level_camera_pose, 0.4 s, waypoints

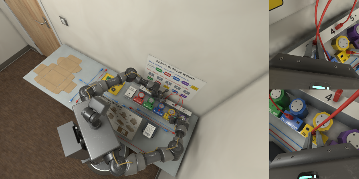R 434 1339 440, -14 81 56, 97 0 24, 14. L 384 1308 612, 56 82 14, 24 1 -97, 14. Base. Camera 1404, 6 88 48, 100 -6 0
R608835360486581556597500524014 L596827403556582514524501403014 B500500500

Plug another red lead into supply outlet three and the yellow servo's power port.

R608835360486581556597500524029 L596827403556582514524501403029
